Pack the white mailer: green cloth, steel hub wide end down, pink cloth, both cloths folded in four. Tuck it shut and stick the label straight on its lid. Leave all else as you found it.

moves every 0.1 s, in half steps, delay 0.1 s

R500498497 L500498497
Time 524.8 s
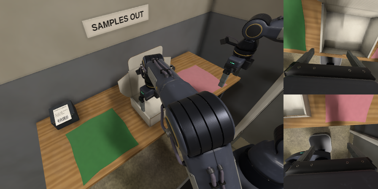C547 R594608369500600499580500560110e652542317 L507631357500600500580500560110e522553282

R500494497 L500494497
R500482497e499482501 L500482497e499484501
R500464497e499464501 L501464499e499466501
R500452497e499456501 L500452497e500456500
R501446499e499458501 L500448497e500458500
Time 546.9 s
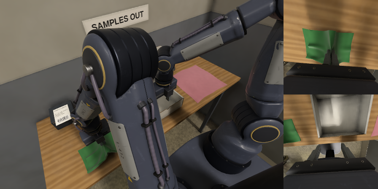C547 R517622350500600500582500557068e580520334 L448647317499600500581501559003e492528294

L509412525e540480466
L513410536e536484473
L514410546500502500500e530488482
L515412549e525494488
L516416548500502500500e520498494
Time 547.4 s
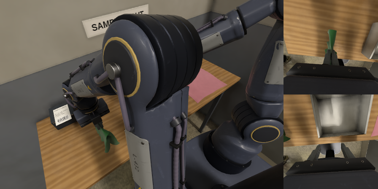C547 R517622350500600500582500557068e580519334 L450623325499600500581501558003e503522285

L516424545e515500498
L513436536500502500500e509500503
L508462521e503502506
L503484508
hold
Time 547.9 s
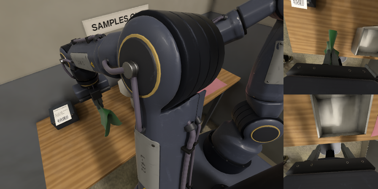C547 R517622350500600500582500557068e580519334 L453606335499600500582501557003e507522284

hold
L501500499
hold
hold
hold
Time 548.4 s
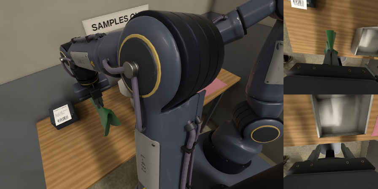C547 R517622350500600500582500557068e580519334 L453606336499600500582501557003e507522284

hold
B500497500
B499487499
B497474499
B495461498
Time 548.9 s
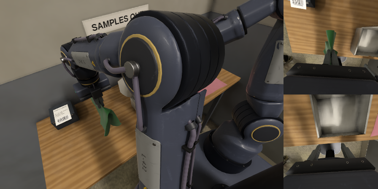C547 R519622351501600500582499557068e585519337 L456606337500600500582500557003e512522286

B493450497
B492443497
B492440497
B492439497
B493442497
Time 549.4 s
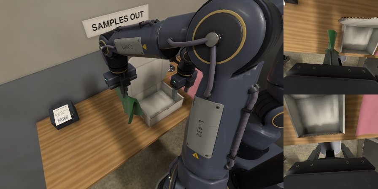C547 R543622364500600500583500556068e606519348 L479606350499600500583501556003e533522298

B494450497
B495458498
B496471498
B498485499
hold
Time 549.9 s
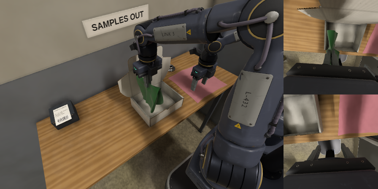C547 R567622376500600500584500555068e629520359 L503605364499600500583501555003e555522310

hold
hold
hold
hold
hold
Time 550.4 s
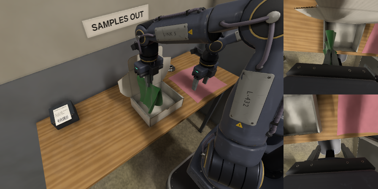C547 R567622376500600500584500555068e630519360 L503606364499600500583501555003e556522311

hold
hold
hold
hold
hold
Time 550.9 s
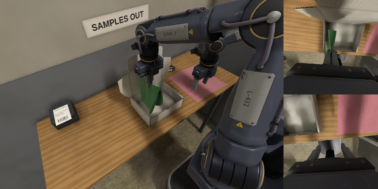C547 R567622376500600500584500555068e630519360 L503606364499600500583501555003e556522311

hold
hold
hold
hold
hold
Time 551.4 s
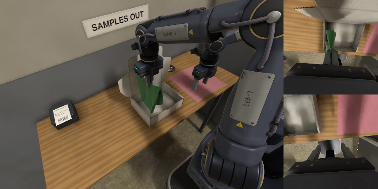C547 R567622376500600500584500555068e630519360 L503606364499600500583501555003e556522311

hold
R508502518503500503500 L493506513
R513504539504500504500 L485516527501498499500
R518506557507500504500 L483532533
R519506567509498505500 L485546527
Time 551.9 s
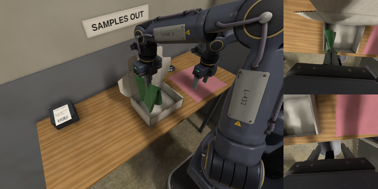C547 R569623381499600502584500555068e631520360 L502607367500600500583500556003e554523314

R522508573510498507500 L494558516
R524508577510500507500 L500566506500498500500
R524508580510500507500 L506570503499498501500e501522537
R524508580510500507500 L509568505499500504500e508524538
R523508576512500505500 L516562509497500506500e515526536
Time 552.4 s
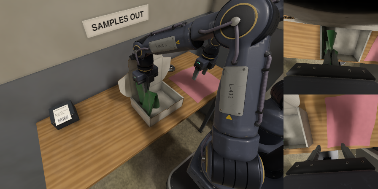C547 R575626403493599510583500556068e634521365 L500625371499600499582501557003e553530326

R524508577512498505503 L524558512495500509500
R523508576510498507500 L530554517493500510500
R522508573510500507500 L533550520493500513500
R518506560509500505500 L532546519493500513500
R514504546507500504500 L532544519492500512500
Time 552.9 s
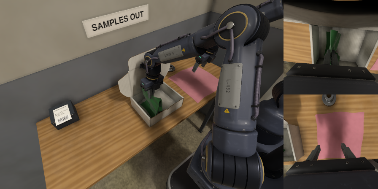C547 R580628422487598518583500556071e634523370 L506639376491599494582511557003e559537335

R508502524 L529538519492500512500
L530536517492500512500
L530532517493502513500
L528530517493502513500
L528528517493500510500
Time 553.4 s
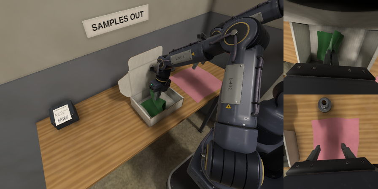C547 R582629428486597521582500557071e634524372 L514650381480597486580524555003e570548343

L525528515493500510500e538546521
L522524512495500509500
L516518509496500507521
L510508504497500503500
L503502500499500501500
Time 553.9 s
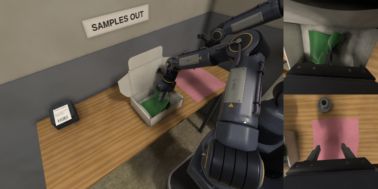C547 R582629428486597521583500556071e634524372 L521657386472594481577534553003e579558347

hold
hold
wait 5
R498496496
hold
R498498496
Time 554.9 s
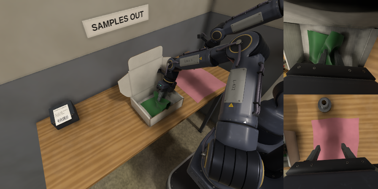C547 R582629428486597521583500556071e634524372 L521658386471594480577535553024e580559348

hold
hold
R482502516 L503478500
R465506538 L507458501503500497500
R451512556 L508442500505500491500
R443514564 L507438493509500484500
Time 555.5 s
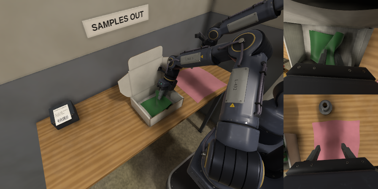C547 R578630432486597521583500556071e630526375 L522653386472594481577534553024e580556346

R436514572501498501500 L501434487516500477500
R433514575 L494438478519500471503e444426451
R435516576 L479444464517500472500e437432447
R435518576 L464452450516500477512e432438447
R440522570 L445460435511500483500e434450450
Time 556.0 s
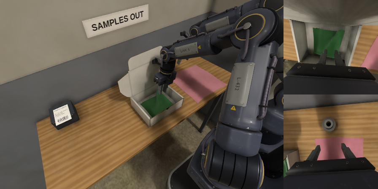C547 R561634452485597521582500557071e615538388 L521637382492599494582510556024e568537334

R448530561 L431468428505500491521
R459542550 L422474419
R470550535 L419478417500500500509
R482548522 L419478417e452482466
R491542513 L418478415500500500509e454486468
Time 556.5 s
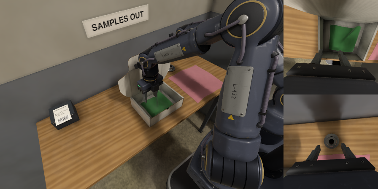C547 R548644467485597521582500557071e603556399 L502629363500600501583500556054e553526320

R497526506 L418478415
L424480424499500501505
L435482434
L451486449
L472490471
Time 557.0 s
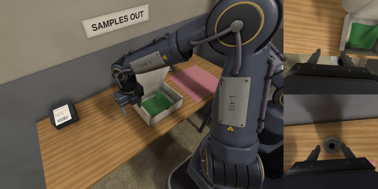C547 R547651469485597521582500557071e601561401 L480623340500600500583500556068e539523309

hold
L501498499
hold
hold
hold
hold
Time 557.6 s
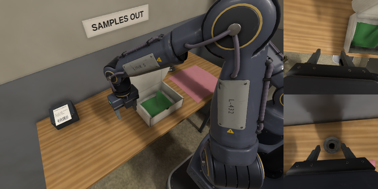C547 R547651469485597521582500557071e601561401 L478623338500600500583500556068e539523309

R503498500
hold
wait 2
R503508497
R506520497
R506528497501502499500
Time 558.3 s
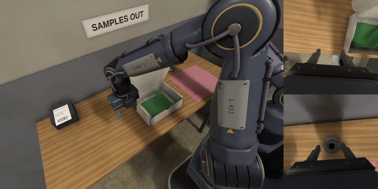C547 R547652469485597521582500557071e601561401 L478623338500600500583500556068e539523309

R504528498
R503526497
R504522498
hold
R501502499
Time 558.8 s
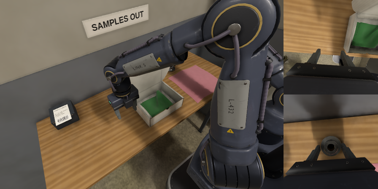C547 R548659469486597522583499556071e600564402 L478623338500600500583500556068e539523309

R501498499500500500460
R501498499500500500460
R501498499500500500460
hold
R501498499500500500460
R501498499500500500460
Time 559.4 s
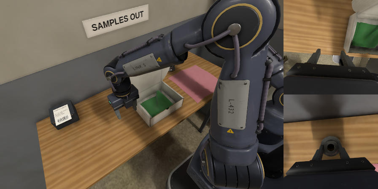C547 R548659469486597522583499556045e600565402 L478623338500600500583500556068e539523309

R501498499500500500490
R501498499500500500490
R501498499500500500490
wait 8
R503474497
R504450496
R507428490500498503500
R513420480
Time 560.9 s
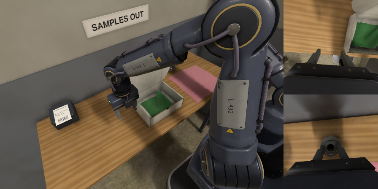C547 R548655469486597521583500556044e601562402 L478623338500600500583500556068e539523309

R523426464
R535440448
R547460432
R555472420
R560478409
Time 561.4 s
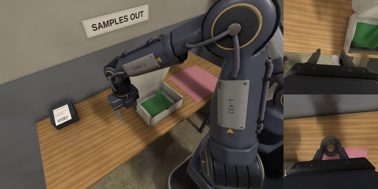C547 R557638456485597521582500557044e613541390 L478623338500600500583500556068e539523309

R563480406
R558480409
R552482412
R534484414
R506488421
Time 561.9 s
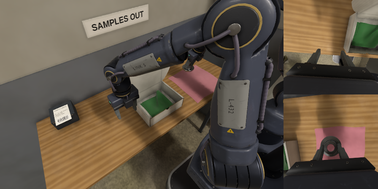C547 R571634434485596521582500557044e624528378 L478623338500600500583500556068e539523309

R472492425
R445496427
R425498431
R415498432
R413498435
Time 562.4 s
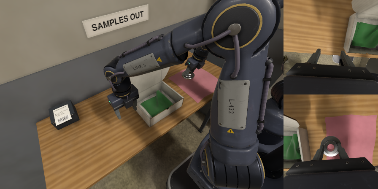C547 R563633414485597521582500557044e620524369 L478623338500600500583500556068e539523309

R413500435
R414500437
R414498434
R416498435
R413500432
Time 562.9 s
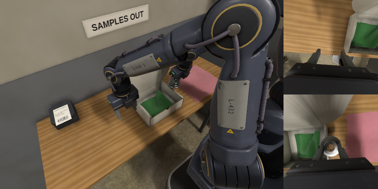C547 R539634397486597521582500557044e604527361 L478623338500600500583500556068e539523309

R418500438
R420498439500500503500
R434498450
R449498461
R472496477
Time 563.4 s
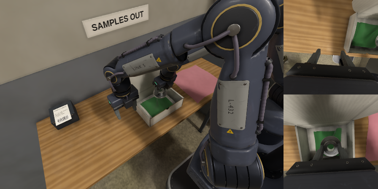C547 R517635381485597521582500557044e589533353 L478623338500600500583500556068e539523309

hold
R503496500
R503496500
hold
hold
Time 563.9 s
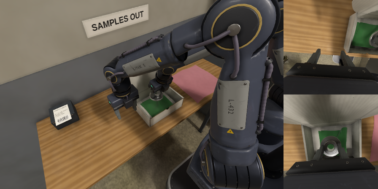C547 R513635378485597521582500557044e586535351 L478623338500600500583500556068e539523309

R503514500
R501534501
R501548501
R501554501
R503552500
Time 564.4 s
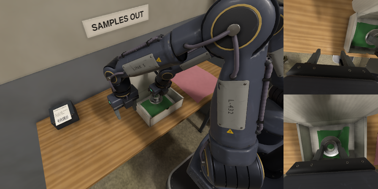C547 R513644378485597521582500557044e583538352 L478623338500600500583500556068e539523309

R503544500500500500500
R503532500
R503526500
R503516500
R503514500500500500522
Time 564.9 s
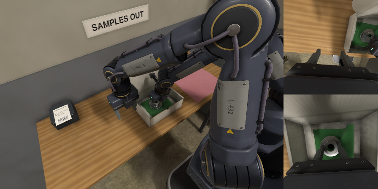C547 R513656378485597521582500557044e577544352 L478623338500600500583500556068e539523309

R503506500
hold
hold
hold
hold
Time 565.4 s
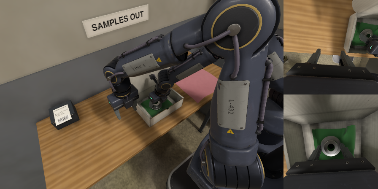C547 R513657378485597521582500557066e576545352 L478623338500600500583500556068e539523309

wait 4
R503500500
hold
hold
hold
R504476501 L510498507
R507452501 L519498515
R513428501 L528498523e518502516
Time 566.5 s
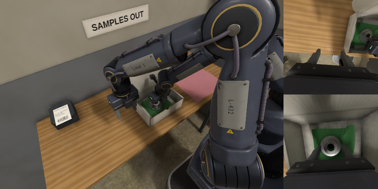C547 R513655379485597521582500557066e577544352 L478623339500600500583500556068e539523309

R521420503501498499500 L534498528
R537424513500494497500 L537498531
R555440523500486497496 L538500533500502500500
R571462538498476496500 L545504542500512500500
R582482549498466493493 L557508550500522500495
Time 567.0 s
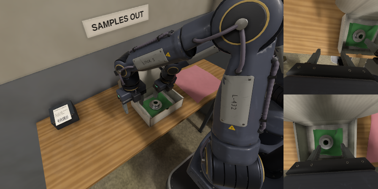C547 R521637382485597521579499561066e590532354 L486623346500600500583500556068e544523312

R594500563498460490500 L569514561500534500500
R599510567498456490494 L579520568501542499492e526512525
R602514570498454490500 L586526575501550499500
R603514568498454490500 L591528579500554500496
R603514568498454490500 L592526577500556500500
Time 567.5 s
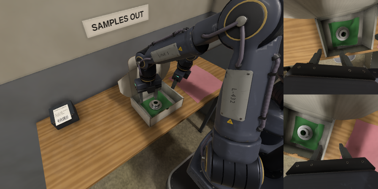C547 R545637398486598513551496586056e610528370 L505628363500600500596500526060e551525317

R602516567498454490495 L591526576501556499497e527522539
R602516567498454490500 L589528577501556499500
R599514567500454492497 L588528576501554501496
R602514570500452492500 L591528579503554500500
R599514567498454490497 L588526576501554499497
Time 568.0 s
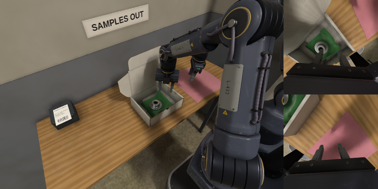C547 R572641417490599506510495599048e628531383 L529636385500600499597500474049e558532328

R600514569498454490500 L589528577501556499500e524544550
R600514569498454490497 L588528576501556499496e527550550
R597512566498456490500 L585526573501552499500
R591512560500458492500 L580524569500550500500
R578510551500464492500 L569522558503542500500
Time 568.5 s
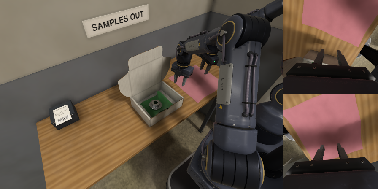C547 R601645438497600501464498593042e643537392 L555644409500600499568499427042e565547343

R559508539500472494500 L551516545503532500500
R533502523500482497500 L529508524501518499500
L509502505501506499500
R500498497 L500498497
hold
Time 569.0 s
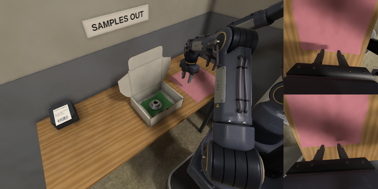C547 R612647446500600500448500585042e646540394 L564647417500600500552500415042e567552347

hold
hold
R498498496
R496498496
hold
hold
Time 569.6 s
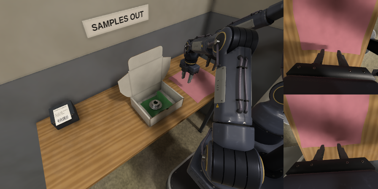C547 R611647445500600500448500586042e646540394 L564647417501600500552500415042e567552347

hold
R500514497 L500516497
R501534499 L498534496
R503546500 L498546496499500501500
R501548499501500499500 L498548496
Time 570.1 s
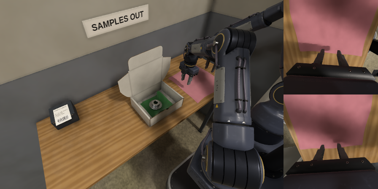C547 R612652445500600500448500586042e645541396 L564652417500600500552500415042e567554348

R501542499 L498544496
R500534497 L498536496e508522512
R501524499 L500524497
R500516497500500500495 L501516499501502501495
R499506499 L497508497
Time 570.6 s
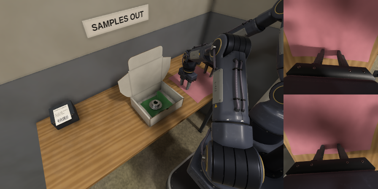C547 R612662445501600500448500586042e643546401 L564662417500600499552500415042e568559352

R497502497
hold
R500502497 L500504497500500500495
R500502497500500500495
R498502496 L498504496500500500495
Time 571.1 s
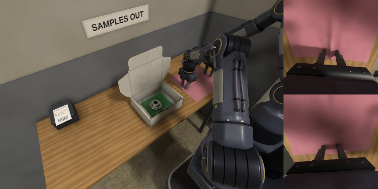C547 R612662445501600500448500586033e643547401 L564662417499600500552500414033e568560352

R497502497500500500495
R500502497 L500504497500500500495
R500502497500500500495 L498504496
R498502496 L498504496500500500495
R497502497500500500495
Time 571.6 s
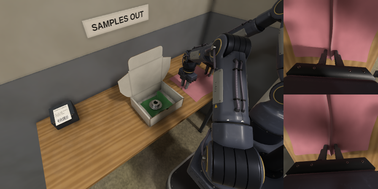C547 R612662445501600500449500586023e643547401 L564662417499600500552500414019e568560352

L498504496500500500495
R498502496501500501495
L498504496500500500496
R500502497500500500496
L498504496500500500497
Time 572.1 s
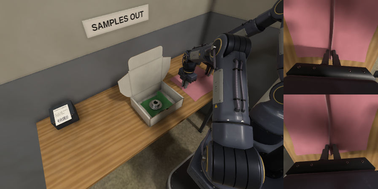C547 R612662445500600501449499586009e643546401 L564662417500600500552500414010e568559352

R500502497500498500497
L497504497500500500497
R499502499500500500497
hold
hold
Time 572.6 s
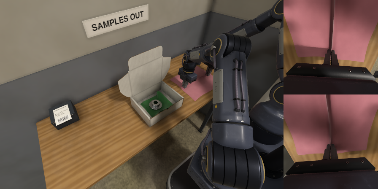C547 R612662445501600500449500586002e643547401 L564662417500600500552500414002e568559352

R496480502500500500505 L496482502
R493454507 L493458507500500500505
R490430510 L492430512
R491416513 L489418512
R491410516 L489410515
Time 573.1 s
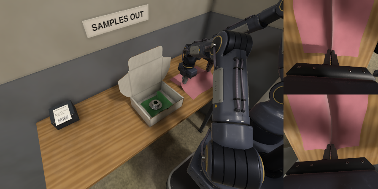C547 R610652448500600500449500586002e644543398 L562652419500600500552500414002e567556350

R489408515 L488410516
R489406515 L488406516
R489412515 L489412515e494494497
R493432510501500501500 L495432509501500501500
R499456501503500503500 L499456501503500503500
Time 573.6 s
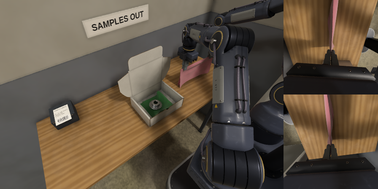C547 R608627452500600501449499586002e645536391 L559627424499600500552501414002e564551347

R505486488507500504500 L504486490507500504500
R510514477510500504500 L509514478509500505500
R517534470513500507500 L517534467512500508500
R521546462514500508500 L521544460514500508500
R527550454516500509500 L524550454516500509500
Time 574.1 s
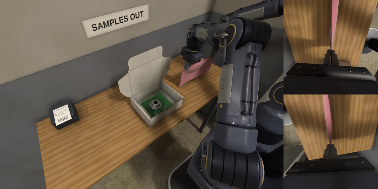C547 R610630448496600509449490585002e649533386 L562630419495600508551510415002e568545342

R527550451516500509500 L527552451516500509500
R528550449516500509500 L528550449516500509500
R528550449516500509500 L526550448516500509500
R527546451516500509500 L527546451516500509500
R525544452516500509500 L525546452516500509500
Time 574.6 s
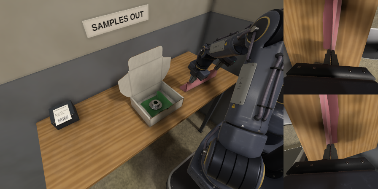C547 R618644436487596523451474583002e654529379 L570644407486596522550526417002e579539332

R524542457514500508500 L524542457514500508500e561512475
R523540458513500507500 L523542458514500508500
R518538460512500508500 L521538460512500508500
R516534463512500508500 L518534463510500507500
R516528468512500505500 L516528468510500507500
